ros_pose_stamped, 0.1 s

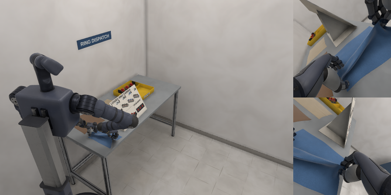R 394 -200 54, 2 -1 -100, 93 -37 2, 0, tips 14 48 120, 20 58 125, 4 56 124, -12 54 122, -28 56 109. L 437 2 24, 1 -1 -100, -90 43 -1, 47, tips 15 -16 124, 21 -79 125, 4 -78 125, -12 -80 121, -27 -81 109. Base. Camera -835 -792 1246, 84 20 -51, 23 -97 0
right_pose: {position: {x: 0.3940, y: -0.2004, z: 0.0538}, orientation: {x: 0.827, y: 0.563, z: 0.004, w: 0.008}}
right_gripper: {position: 0.0000}
right_thumb: {thumb_x: 0.0140, thumb_y: 0.0476, thumb_z: 0.1202}
right_index: {index_x: 0.0203, index_y: 0.0577, index_z: 0.1247}
right_middle: {middle_x: 0.0037, middle_y: 0.0559, middle_z: 0.1236}
right_ring: {ring_x: -0.0124, ring_y: 0.0537, ring_z: 0.1218}
right_little: {little_x: -0.0280, little_y: 0.0558, little_z: 0.1089}
left_pose: {position: {x: 0.4372, y: 0.0020, z: 0.0240}, orientation: {x: -0.536, y: 0.844, z: -0.007, w: 0.003}}
left_gripper: {position: 0.0473}
left_thumb: {thumb_x: 0.0152, thumb_y: -0.0160, thumb_z: 0.1240}
left_index: {index_x: 0.0208, index_y: -0.0786, index_z: 0.1250}
left_middle: {middle_x: 0.0039, middle_y: -0.0780, middle_z: 0.1253}
left_ring: {ring_x: -0.0121, ring_y: -0.0796, ring_z: 0.1214}
left_little: {little_x: -0.0272, little_y: -0.0808, little_z: 0.1093}
base: {forward: 0.0000, left: 0.0000, turn_left: 0.000}

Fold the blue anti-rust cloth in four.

right_pose: {position: {x: 0.3942, y: -0.2004, z: 0.0537}, orientation: {x: 0.827, y: 0.563, z: 0.004, w: 0.008}}
right_thumb: {thumb_x: 0.0188, thumb_y: 0.0693, thumb_z: 0.1081}
right_index: {index_x: 0.0197, index_y: 0.0402, index_z: 0.1174}
right_middle: {middle_x: 0.0046, middle_y: 0.0505, middle_z: 0.1213}
right_ring: {ring_x: -0.0124, ring_y: 0.0544, ring_z: 0.1218}
right_little: {little_x: -0.0279, little_y: 0.0558, little_z: 0.1089}
left_pose: {position: {x: 0.4373, y: 0.0019, z: 0.0189}, orientation: {x: -0.536, y: 0.844, z: -0.007, w: 0.003}}
left_gripper: {position: 0.0478}
left_thumb: {thumb_x: 0.0154, thumb_y: -0.0156, thumb_z: 0.1241}
left_index: {index_x: 0.0208, index_y: -0.0788, index_z: 0.1250}
left_middle: {middle_x: 0.0038, middle_y: -0.0777, middle_z: 0.1256}
left_ring: {ring_x: -0.0122, ring_y: -0.0794, ring_z: 0.1214}
left_little: {little_x: -0.0271, little_y: -0.0807, little_z: 0.1093}
